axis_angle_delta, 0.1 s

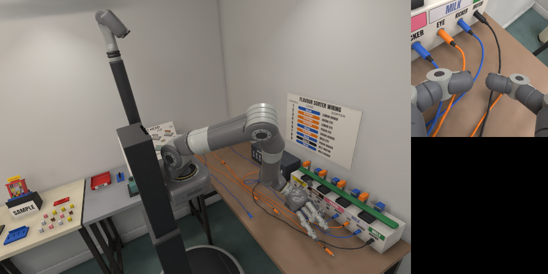R 512 -388 89, 37 -77 -53, -78 -56 28, 13, tips 0 -19 158, 30 123 159, 0 17 160, -30 124 157. Base. Camera -148 -779 882, 36 82 -45, 88 -46 -14

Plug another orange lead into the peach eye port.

position: -1.3 -0.6 -0.2; rotation: 0.20 -0.10 -0.97 9.2; gripper: 1.3; thumb: 0.0 -0.1 0.0; index: 0.0 0.3 -0.2; middle: 0.0 0.0 0.0; ring: 0.0 0.0 0.0
base: 0.0 0.0 0.0
